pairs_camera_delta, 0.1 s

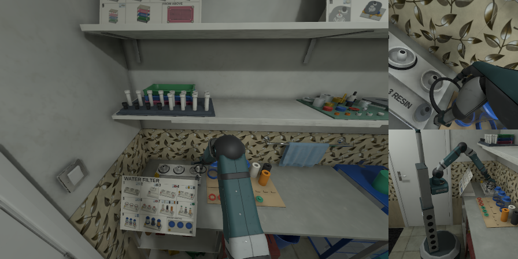R 47 286 953, -12 86 50, 5 -50 87, 57, tips 15 -3 124, 16 95 125, 6 44 73. Base. Camera 847, 0 -86 -50

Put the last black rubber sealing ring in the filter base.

position x=-31 y=-13 z=+28 rotation rx=+0.5 ry=-2.1 rz=-0.6 grip=-2 thumb thumb_x=+0 thumb_y=+2 thumb_z=+0 index index_x=+0 index_y=-2 index_z=+0 middle middle_x=+0 middle_y=+0 middle_z=+0
